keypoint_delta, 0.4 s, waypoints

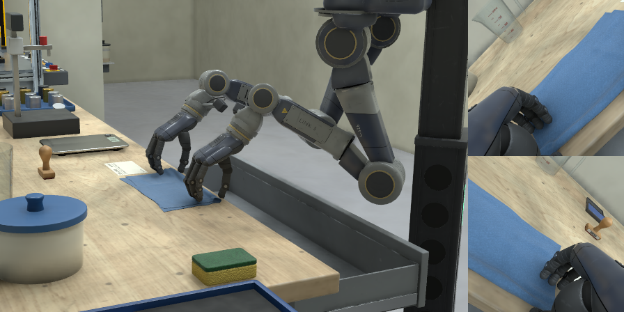R -149 482 1806, -4 100 -2, -89 -5 -45, 39, tips 15 20 125, 21 74 126, 4 73 125, -12 74 122, -28 77 109. L -48 482 1601, -2 100 0, 97 2 25, 40, tips 15 -19 124, 21 -74 125, 4 -74 125, -12 -75 122, -27 -76 109. Camera 1401, 0 24 97, 100 -1 0

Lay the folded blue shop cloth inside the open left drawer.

R500503501495501497503501501t500500500i500500500m500500500r500500500l500499500 L500504500504500501496500499t500500500i500500500m500500500r500500500l500500500
